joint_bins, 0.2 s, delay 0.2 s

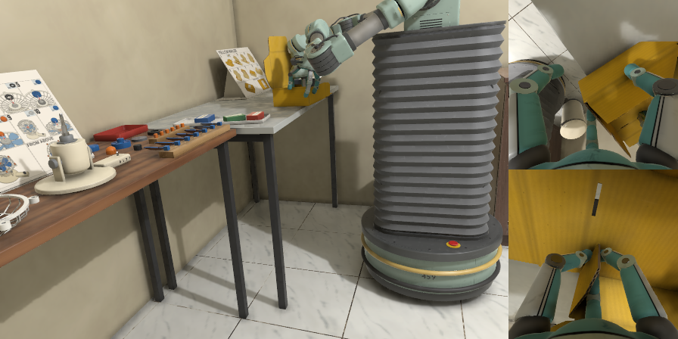R joints 75 29 -89 76 108 -99 11, 566 -189 776, -1 -3 -100, 38 92 -3, 0, tips 0 -9 145, 6 3 144, -3 3 144. L joints 57 17 -64 109 97 -137 -58, 493 46 832, 30 -2 -95, 95 -5 30, 100, tips 0 59 146, 49 -28 147, -49 -33 146. Torso joints 325. Base. Camera 66 1673 1029, 37 -88 -30, -93 -36 -10

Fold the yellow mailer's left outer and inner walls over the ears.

128 128 128 127 128 128 127 67 128 128 128 128 128 128 128 128 128 128 128 128 126 128 129 127 181 128 128 128 128 128 128 127 127 128 128 128 128 128
